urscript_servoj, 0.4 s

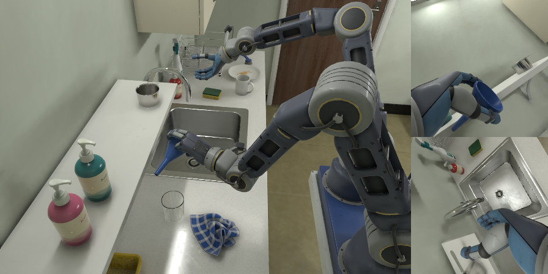R joints 85 40 66 99 132 -20 -11, 738 -474 420, 99 3 -11, -9 -28 -96, 61, tips 12 3 104, 18 77 105, 3 76 105, -11 77 102. L joints -7 26 11 131 -8 -67 13, 723 -76 375, 67 -48 -57, -62 6 -78, 66, tips 13 2 105, 20 -78 106, 5 -74 105, -8 -37 46. Torso joints 734. Camera 560 580 966, 10 -76 -64, -99 -13 0
servoj([1.4762, 0.6973, 1.1574, 1.7252, 2.3007, -0.3412, -0.1842]) # right
rq_move(61) # right
set_thumb([0.012, 0.003, 0.104]) # right
set_index([0.018, 0.077, 0.105]) # right
set_middle([0.003, 0.076, 0.105]) # right
set_ring([-0.011, 0.077, 0.102]) # right
servoj([-0.1267, 0.4506, 0.2004, 2.2829, -0.1342, -1.1675, 0.2321]) # left
rq_move(47) # left
set_thumb([0.013, 0.002, 0.105]) # left
set_index([0.020, -0.078, 0.106]) # left
set_middle([0.005, -0.074, 0.105]) # left
set_ring([-0.008, -0.037, 0.046]) # left
set_torso([0.734])

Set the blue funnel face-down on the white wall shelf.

servoj([1.4762, 0.6977, 1.1578, 1.7248, 2.3010, -0.3422, -0.1846]) # right
set_thumb([0.012, 0.002, 0.104]) # right
set_middle([0.004, 0.077, 0.105]) # right
servoj([-0.1778, 0.4148, 0.1362, 2.2614, -0.1621, -1.1381, -0.0162]) # left
rq_move(95) # left
set_thumb([0.012, -0.007, 0.106]) # left
set_index([0.019, -0.073, 0.105]) # left
set_middle([0.005, -0.070, 0.105]) # left
set_ring([-0.008, -0.036, 0.046]) # left
